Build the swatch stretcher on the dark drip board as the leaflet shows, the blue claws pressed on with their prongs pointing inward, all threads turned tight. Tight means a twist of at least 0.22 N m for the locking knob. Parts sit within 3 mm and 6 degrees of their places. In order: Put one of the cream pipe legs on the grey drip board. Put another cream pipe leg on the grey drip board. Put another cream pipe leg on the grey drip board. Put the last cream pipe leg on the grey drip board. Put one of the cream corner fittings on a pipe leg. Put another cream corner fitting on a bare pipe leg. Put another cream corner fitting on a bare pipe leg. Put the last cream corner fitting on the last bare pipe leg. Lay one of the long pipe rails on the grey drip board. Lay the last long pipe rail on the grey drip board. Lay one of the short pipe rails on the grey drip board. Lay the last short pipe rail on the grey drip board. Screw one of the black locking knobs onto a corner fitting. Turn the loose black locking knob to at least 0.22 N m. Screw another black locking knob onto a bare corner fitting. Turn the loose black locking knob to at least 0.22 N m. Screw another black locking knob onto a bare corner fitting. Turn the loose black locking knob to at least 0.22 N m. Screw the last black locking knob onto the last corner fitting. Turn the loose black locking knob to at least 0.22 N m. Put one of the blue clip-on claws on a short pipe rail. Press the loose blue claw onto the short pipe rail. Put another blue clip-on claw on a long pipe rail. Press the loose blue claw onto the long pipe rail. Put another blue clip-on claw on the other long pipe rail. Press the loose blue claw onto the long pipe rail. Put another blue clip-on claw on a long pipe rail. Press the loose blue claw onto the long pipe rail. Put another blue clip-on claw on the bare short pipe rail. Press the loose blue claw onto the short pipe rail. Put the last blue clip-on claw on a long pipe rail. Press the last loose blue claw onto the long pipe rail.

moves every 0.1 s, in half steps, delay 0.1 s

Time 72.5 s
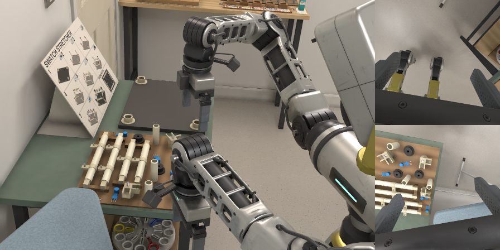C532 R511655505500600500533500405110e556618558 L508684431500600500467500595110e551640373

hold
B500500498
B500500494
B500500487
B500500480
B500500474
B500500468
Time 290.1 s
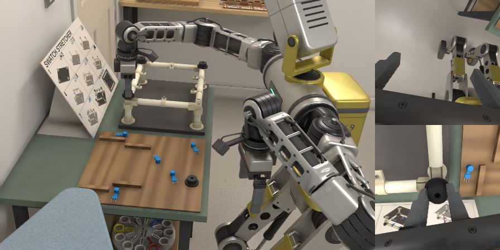C532 R458701612500600500514500401028e520657648 L543678463500600500488500599110e586651412

R500508500
R500506500500508500500
R500504500500550500500
R501504498500594500500
R501504498499618497500
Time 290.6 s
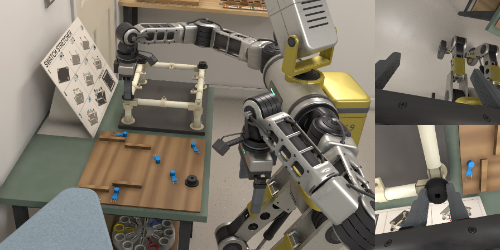C532 R458702612499600500479500402028e520657648 L543678463500600500488500599110e586651412

R500504500499624497500
R500504500500624500500e499494502
R501504498500624500500 Le502498501
R500504500498624499500
R500504500498622499500
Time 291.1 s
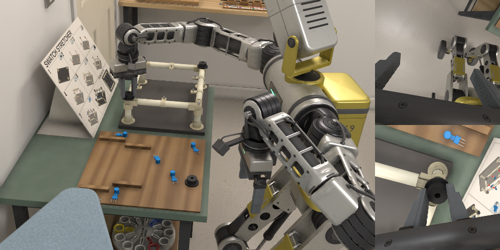C532 R458702612499600500403499477028e520656648 L543678463500600500488500599110e586651412

R500504500501622498500
R500504500501622498500
R500502500500622500500
R500502500500622500500
R500502500500622500500
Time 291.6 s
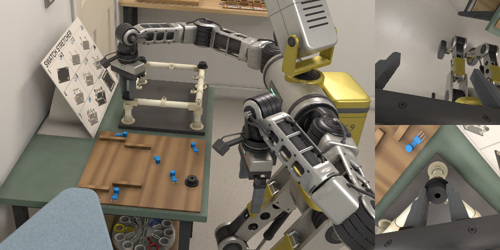C532 R458702612500600500445499584028e520657648 L543678463500600500488500599110e586651412

R500502500501622498500
R502502501500622500500
R502502501500622500500
R502502501500624500500
R500502500499624497500
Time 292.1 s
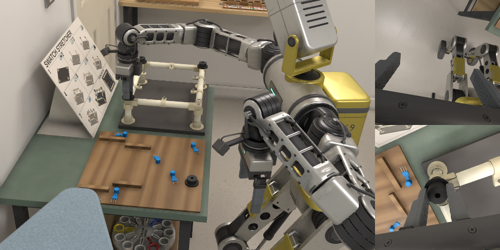C532 R458702612500600500542500591028e520658648 L543678463500600500488500599110e586651412

R500502500499622497500
R500502500501622498500
R502502501500622500500
R502502501500622500500
R500502500501622498500e500496500
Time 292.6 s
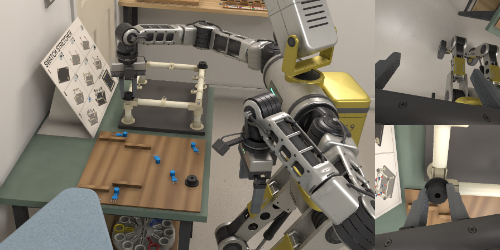C532 R458702612500600500600500501028e520659648 L543678463500600500488500599110e586651412

R500502500501614498500
R501502498500572500500
R500502500498528499500
R500502500
hold
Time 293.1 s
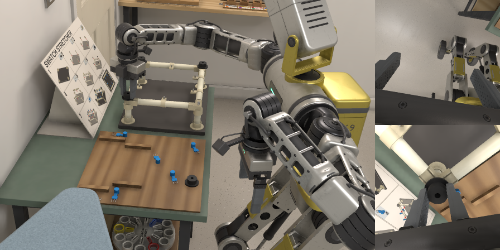C532 R458702612500600499586499449028e520659648 L543678463500600500488500599110e586651412

R501502498500490500510
R500502500500450500508
R500502500500406500500
R500500500500384500500
R500498500500378500500
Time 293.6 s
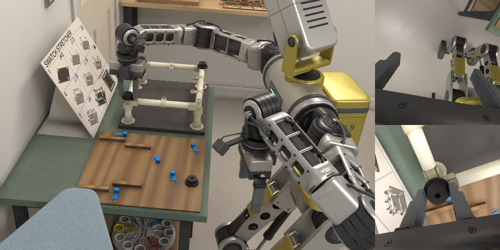C532 R458702612501600500600499503036e520659648 L543678463500600500488500599110e586651412

R500498500500378500500
R500500500500380500500
R500500500499380502500
R500500500499378502500
R500500500500378500500
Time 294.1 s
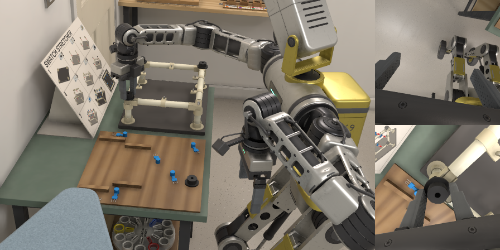C532 R458702612500600500530500595036e520659648 L543678463500600500488500599110e586651412

R500500500500380500500e498494499
R500500500500380500500
R499500502499380502500
R500502500500378500500
R500500500500378500500
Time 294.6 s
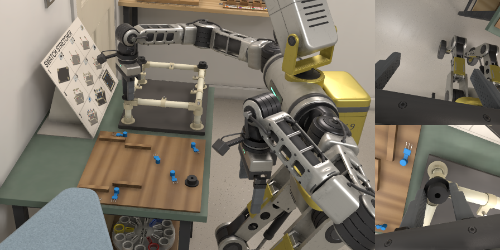C532 R458702612500600500436500577036e520658648 L543678463500600500488500599110e586651412

R500500500500380500500
R500498500498380499500
R500500500498378499500
R500500500500378500500
R500500500500380500500
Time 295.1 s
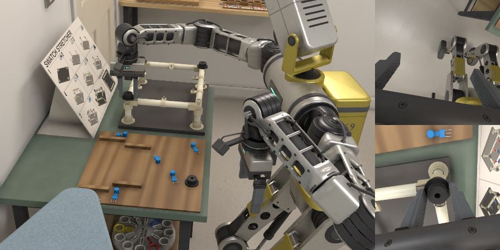C532 R458702612500600500403500477036e520658648 L543678463500600500488500599110e586651412

R500500500500380500500
R500500500500378500500e501490503
R500500500500378500500
R500498500498380499500
R500500500498388499500
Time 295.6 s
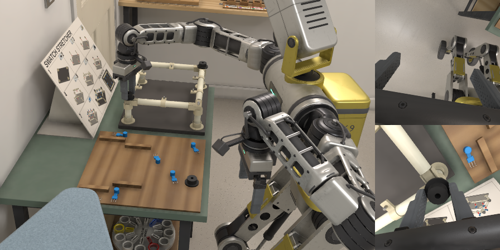C532 R458702612500600500478500403036e520657648 L543678463500600500488500599110e586651412

R500502500500428500500
R500500500500480500464
R500500500500546500500
R500500500500596500500
R500500500500616500500
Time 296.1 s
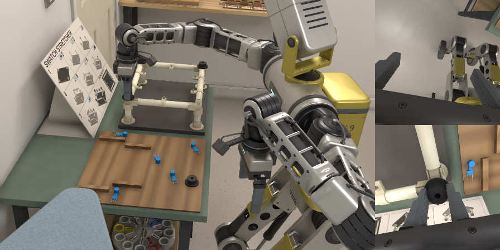C532 R458702612500600500464500407028e520657648 L543678463500600500488500599110e586651412

R500500500500620500500
R500500500502622501500
R500500500502622501500
R500500500500620500500
R500500500500620500500e498498499
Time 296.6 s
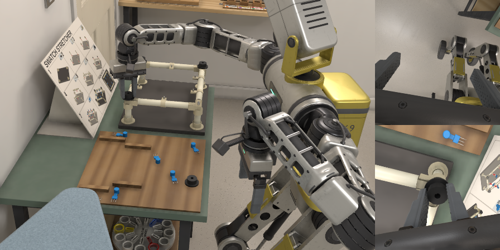C532 R458702612500600500402500479028e520658648 L543678463500600500488500599110e586651412

R500500500501622498500
R500500500501622498500
R500500500500622500500
R502500501500620500500
R502500501500620500500
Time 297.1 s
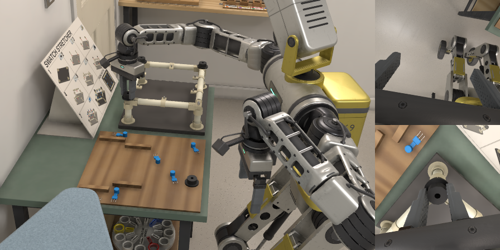C532 R458702612500600500438500579028e520658648 L543678463500600500488500599110e586651412

R502500501501622498500e498496499
R500500500501622498500
R500500500501622498500
R501500498500620500500
R501500498500620500500
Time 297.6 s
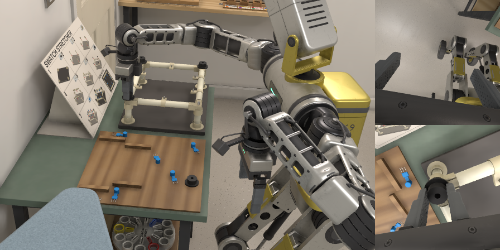C532 R458702612500600500543500590028e520658648 L543678463500600500488500599110e586651412

R500500500500622500500
R500500500500622500500
R500500500500622500500e498498499
R500500500498620499500
R500500500498620499500
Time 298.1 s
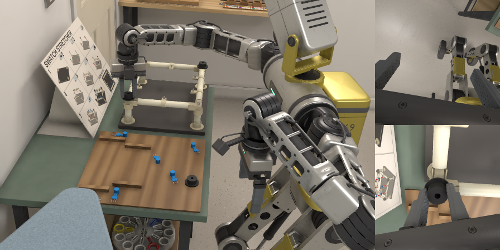C532 R458702612500600500600500501028e520659648 L543678463500600500488500599110e586651412

R500500500501614498500
R500500500501572498500
R500500500500528500500
hold
hold
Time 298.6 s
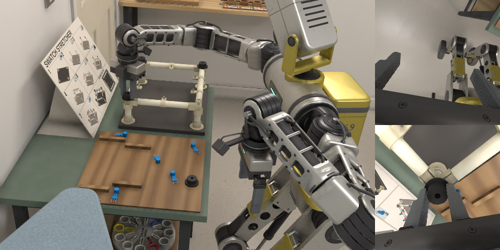C532 R458702612500600500586500449028e520659648 L543678463500600500488500599110e586651412

R500500500500450500510
R501500498500400500508
R501500498500380500500
R500500500500380500500
R500500500500380500500e499490502
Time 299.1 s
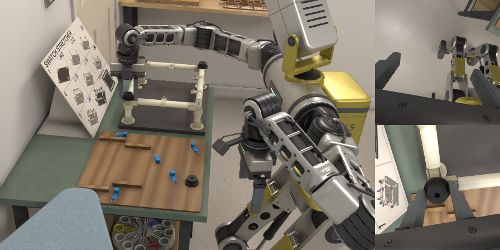C532 R458702612500600500597500525036e520659648 L543678463500600500488500599110e586651412

R500500500500378500500 Le500502500
R499498502500378500500
R500498500500380500500
R500502500500380500500
R500500500500378500500
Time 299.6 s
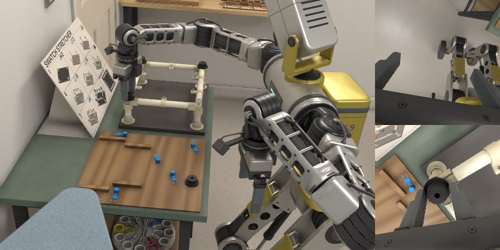C532 R458702612500600500520500598036e520657648 L543678463500600500488500599110e586651412

R500500500500378500500
R500500500500380500500
R500500500498380499500
R500500500498378499500
R500500500499378502500
